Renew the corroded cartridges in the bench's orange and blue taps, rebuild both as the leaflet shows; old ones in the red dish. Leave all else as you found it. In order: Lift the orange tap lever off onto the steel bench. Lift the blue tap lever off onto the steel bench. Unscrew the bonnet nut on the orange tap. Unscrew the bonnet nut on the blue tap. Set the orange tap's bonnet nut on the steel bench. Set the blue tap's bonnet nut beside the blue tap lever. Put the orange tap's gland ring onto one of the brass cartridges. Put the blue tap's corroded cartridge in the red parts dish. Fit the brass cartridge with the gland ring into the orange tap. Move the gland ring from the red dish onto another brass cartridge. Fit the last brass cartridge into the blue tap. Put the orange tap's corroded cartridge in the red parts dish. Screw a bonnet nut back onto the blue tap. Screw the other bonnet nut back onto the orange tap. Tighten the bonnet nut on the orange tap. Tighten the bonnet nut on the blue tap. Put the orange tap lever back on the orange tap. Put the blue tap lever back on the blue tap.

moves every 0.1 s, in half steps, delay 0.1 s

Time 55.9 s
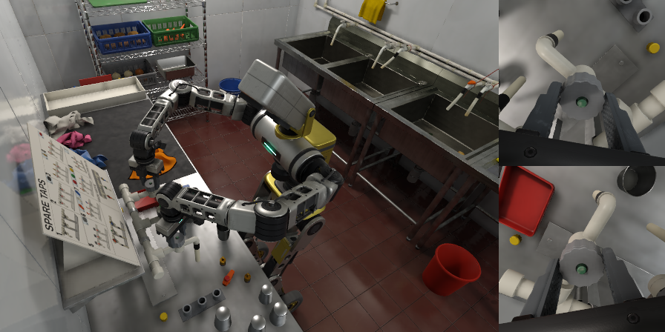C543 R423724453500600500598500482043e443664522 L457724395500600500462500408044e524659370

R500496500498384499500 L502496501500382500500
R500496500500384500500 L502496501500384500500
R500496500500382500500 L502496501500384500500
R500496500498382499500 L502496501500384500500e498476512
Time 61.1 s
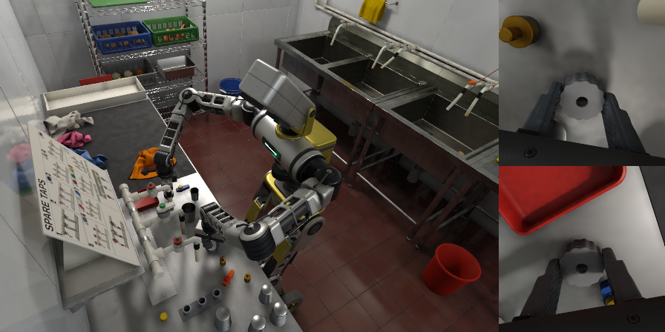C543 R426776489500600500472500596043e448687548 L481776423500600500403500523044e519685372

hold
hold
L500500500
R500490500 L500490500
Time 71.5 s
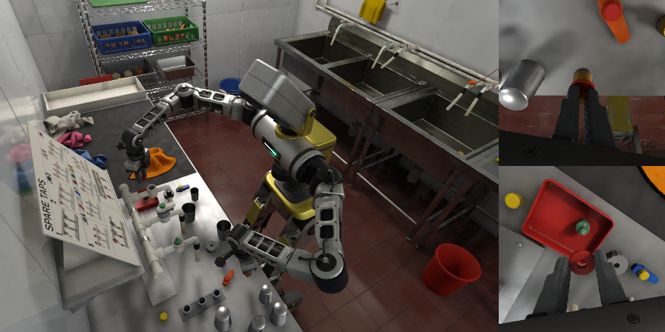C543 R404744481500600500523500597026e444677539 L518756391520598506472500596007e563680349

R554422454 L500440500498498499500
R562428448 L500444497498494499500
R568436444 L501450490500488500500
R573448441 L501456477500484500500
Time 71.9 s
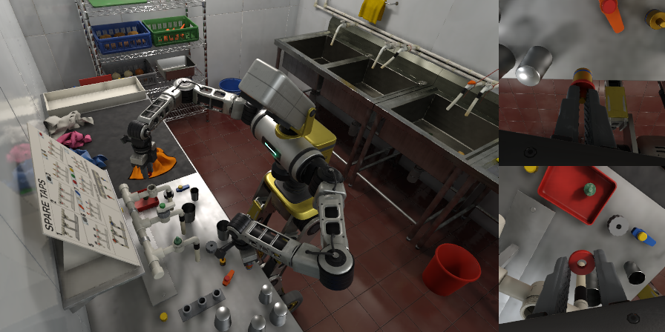C543 R417727470500600500524500597026e444670537 L518744391519598506469501595007e565675349

R577456437498500499500 L500460466501482498500
R579466433e496476452 L500466456501482498500
R581472432e498472446 L501472449500482500500
R582478430 L502476444499482502500
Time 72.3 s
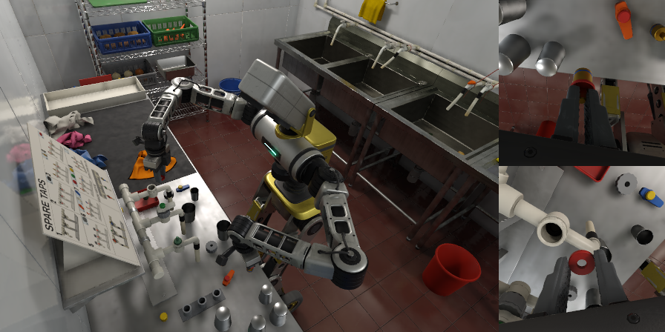C543 R436717454500600500524500597026e443663526 L518735381519598509455500589007e574672349

R582480430 L501478443500482500500
R579482433 L501480443500480500500
R576488438 L501480443498480499500
R570508444 L501480446498482499500e514492502
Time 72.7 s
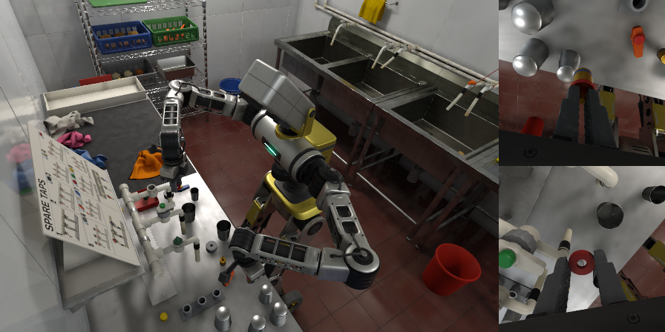C543 R454713440500600500524500597026e444659511 L518730368517598512442500581007e580672349

R565530447 L500482448500482500500e512492502
R563548446 L500484456499482502500e512498502
R567556442 L501486464499482502500e512498502
R570560441 L501490474500486500500
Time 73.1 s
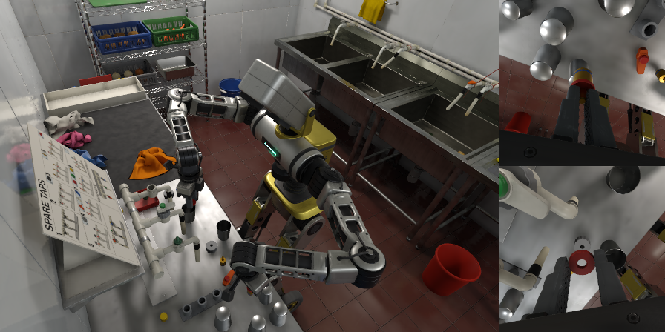C543 R468723427500600500524500597026e446662496 L518726359515598514431500573007e582671349

R572560443 L500496484498492499500
R569560443 L500498494498496499500
R569560443
R568562444
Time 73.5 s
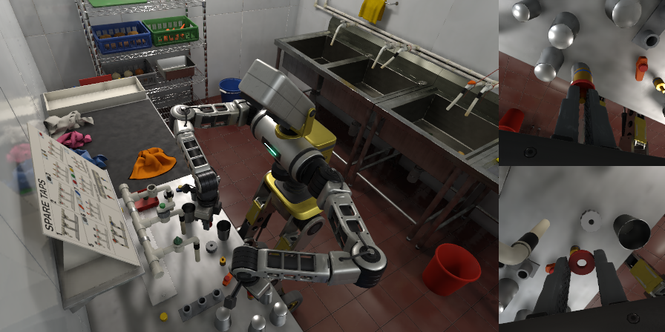C543 R482734416500600500524500597026e451667483 L518726356515598514428501570007e582671349

R561562449
R541568467
R521572484
R506562492e513530485
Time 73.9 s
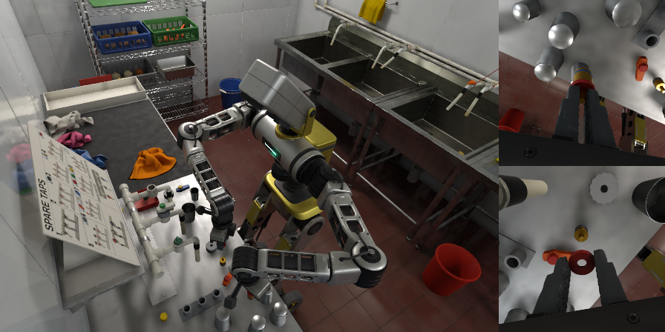C543 R493749407500600500524500597026e459676469 L518726356515598514428501570007e582671349

R503544497e508516491
R500522500e503508497 Le500500500
hold
hold
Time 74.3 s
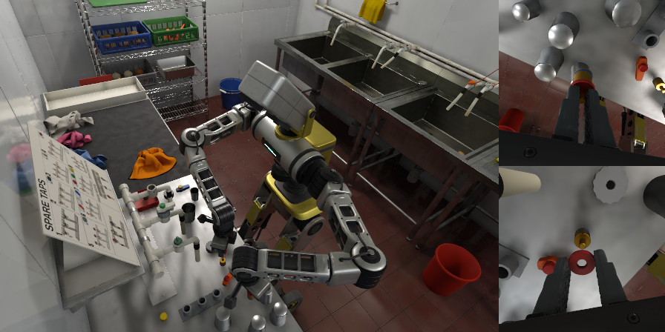C543 R494757406500600500524500597026e461680467 L518725357515598514428501570007e582671349

L500502500
R500502500
R500516500
R502530501
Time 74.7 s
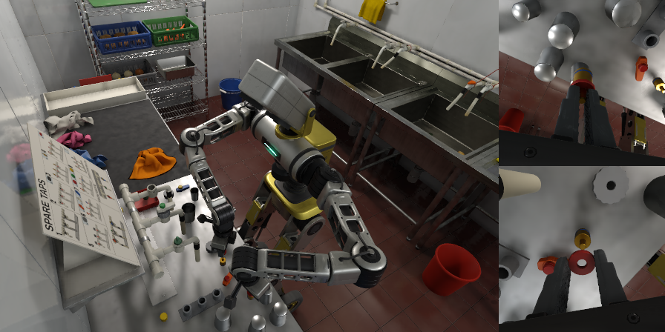C543 R494758407500600500524500597026e461681467 L518726357515598514428501570007e582671349

R502538501
R500540500
R500532500
R502524501
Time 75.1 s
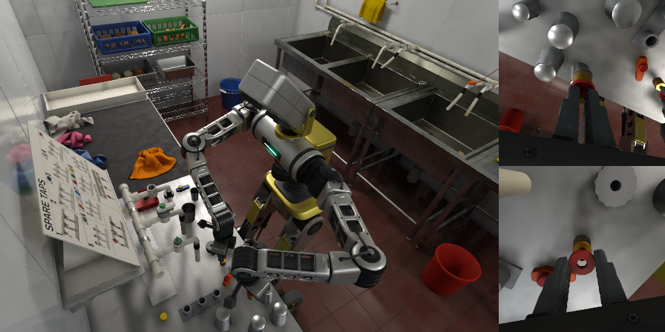C543 R494766407501600500524500597026e462686467 L518726357515598514428501570007e582671349

R500518500
R500518500
R500516500
R500514500
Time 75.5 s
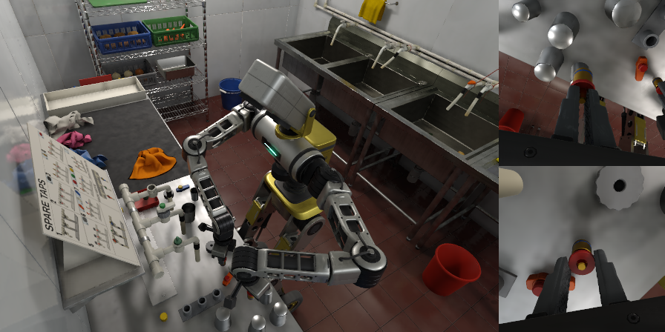C543 R494770407501600500524500597026e463688466 L518726357515598514428501570007e582671349

hold
R500502500
hold
hold
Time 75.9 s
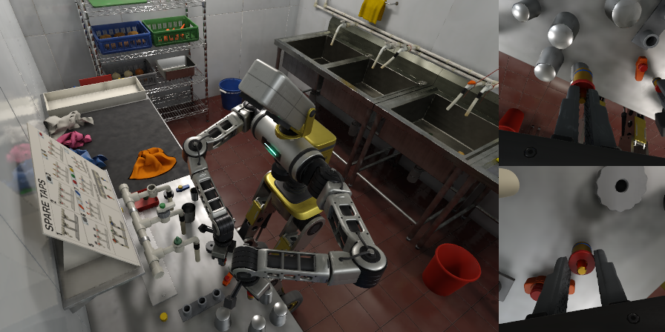C543 R494771407500600500524500597026e463689466 L518726357515598514428501570007e582671349

R500500500500500500510
R500500500500500500507
hold
hold
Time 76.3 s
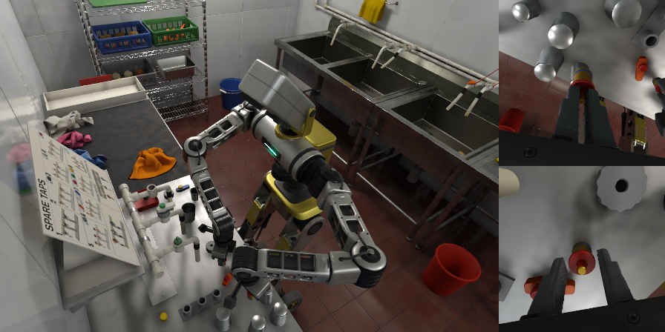C543 R494771407500600500524500597033e463689466 L518726357515598514428501570007e582671349

R500496500
R500488500
R500488500
R500494500
